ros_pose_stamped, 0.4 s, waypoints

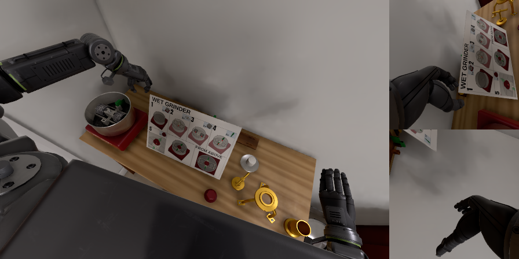R 328 -328 304, 79 -46 -40, 61 61 51, 81, tips 13 -10 103, 18 89 104, 3 90 105, -11 90 102, -24 88 86. L 475 368 334, 1 22 -98, -61 77 17, 28, tips 12 -19 105, 20 -60 106, 5 -60 105, -9 -34 56, -18 -32 50. Base. Head 19 59. Camera 115 23 781, 49 16 -86, 32 -95 0
right_pose: {position: {x: 0.3280, y: -0.3284, z: 0.3045}, orientation: {x: 0.444, y: 0.710, z: 0.019, w: 0.546}}
right_gripper: {position: 0.0806}
right_thumb: {thumb_x: 0.0126, thumb_y: -0.0104, thumb_z: 0.1033}
right_index: {index_x: 0.0177, index_y: 0.0890, index_z: 0.1043}
right_middle: {middle_x: 0.0033, middle_y: 0.0896, middle_z: 0.1053}
right_ring: {ring_x: -0.0105, ring_y: 0.0899, ring_z: 0.1022}
right_little: {little_x: -0.0236, little_y: 0.0879, little_z: 0.0857}
left_pose: {position: {x: 0.4754, y: 0.3684, z: 0.3336}, orientation: {x: -0.322, y: 0.940, z: 0.104, w: 0.039}}
left_gripper: {position: 0.0280}
left_thumb: {thumb_x: 0.0124, thumb_y: -0.0190, thumb_z: 0.1047}
left_index: {index_x: 0.0198, index_y: -0.0595, index_z: 0.1056}
left_middle: {middle_x: 0.0051, middle_y: -0.0596, middle_z: 0.1053}
left_ring: {ring_x: -0.0086, ring_y: -0.0341, ring_z: 0.0555}
left_little: {little_x: -0.0180, little_y: -0.0324, little_z: 0.0500}
base: {forward: 0.0000, left: 0.0000, turn_left: 0.000}
head: {pan: 0.323, tilt: 1.028}

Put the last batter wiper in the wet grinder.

right_pose: {position: {x: 0.3286, y: -0.3291, z: 0.3041}, orientation: {x: 0.444, y: 0.710, z: 0.019, w: 0.546}}
right_thumb: {thumb_x: 0.0125, thumb_y: -0.0103, thumb_z: 0.1033}
right_index: {index_x: 0.0178, index_y: 0.0890, index_z: 0.1043}
right_ring: {ring_x: -0.0106, ring_y: 0.0899, ring_z: 0.1022}
left_pose: {position: {x: 0.4760, y: 0.3676, z: 0.3336}, orientation: {x: -0.322, y: 0.940, z: 0.104, w: 0.039}}
left_gripper: {position: 0.0279}
left_thumb: {thumb_x: 0.0125, thumb_y: -0.0189, thumb_z: 0.1048}
left_middle: {middle_x: 0.0051, middle_y: -0.0599, middle_z: 0.1052}
left_ring: {ring_x: -0.0087, ring_y: -0.0342, ring_z: 0.0555}
left_little: {little_x: -0.0177, little_y: -0.0323, little_z: 0.0500}
base: {forward: -0.0054, left: 0.0113, turn_left: -0.068}
head: {pan: 0.324, tilt: 1.026}
